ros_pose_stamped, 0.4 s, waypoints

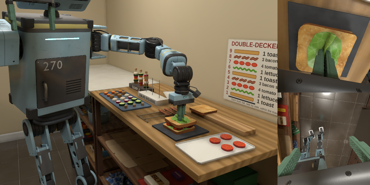R 359 -240 467, 0 0 -100, 0 -100 0, 110. L 560 309 59, 0 0 -100, -36 -93 0, 3. Base. Camera 1132 -589 457, -66 71 -25, 73 68 0
right_pose: {position: {x: 0.3593, y: -0.2400, z: 0.4668}, orientation: {x: -1.000, y: 0.000, z: -0.001, w: 0.000}}
right_gripper: {position: 0.1100}
left_pose: {position: {x: 0.5597, y: 0.3088, z: 0.0594}, orientation: {x: 0.983, y: -0.182, z: 0.003, w: 0.000}}
left_gripper: {position: 0.0030}
base: {forward: 0.0000, left: 0.0000, turn_left: 0.000}

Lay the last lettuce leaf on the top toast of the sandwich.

right_pose: {position: {x: 0.3594, y: -0.2399, z: 0.4669}, orientation: {x: -1.000, y: 0.000, z: -0.001, w: 0.000}}
left_pose: {position: {x: 0.5598, y: 0.3088, z: 0.0587}, orientation: {x: 0.983, y: -0.182, z: 0.002, w: 0.000}}
left_gripper: {position: 0.0430}
